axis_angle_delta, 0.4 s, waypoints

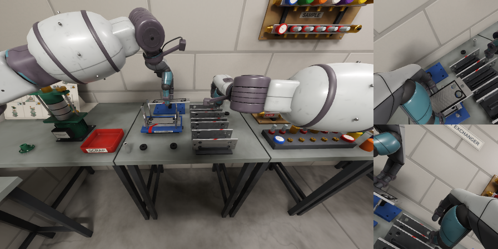R 774 -142 981, 56 0 -83, 83 0 56, 26, tips 21 35 153, 30 81 154, 6 81 154. L 771 66 986, -21 -4 -98, -98 3 21, 53, tips 21 -20 153, 29 -93 155, 6 -93 154. Base. Head -1 37. Camera 268 -2 1229, 79 -2 -61, -2 -100 0

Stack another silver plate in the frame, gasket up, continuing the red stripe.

right position: 3.4 -2.3 -2.6; rotation: 0.00 1.00 0.03 17.7; thumb: 0.0 0.0 0.0; index: 0.0 -0.1 0.0; middle: 0.0 0.0 0.0
left position: 0.2 3.9 -1.9; rotation: 0.18 -0.98 0.00 11.3; gripper: 3.8; thumb: 0.1 -1.7 -0.2; index: 0.0 1.2 -0.2; middle: 0.0 0.7 -0.1
base: 0.0 0.0 0.0
head: -0.1 0.0
